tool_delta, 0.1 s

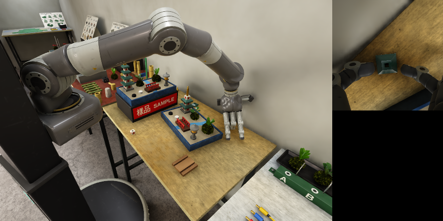R 343 559 702, 20 98 -3, -15 0 -99, 47, tips 0 -36 158, 30 122 159, 0 35 160, -30 124 157. Base. Camera 581, 0 56 83, 100 0 0

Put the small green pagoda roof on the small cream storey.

R498500509500500500499t500501500i500503497m500499500r500500500 B500500500
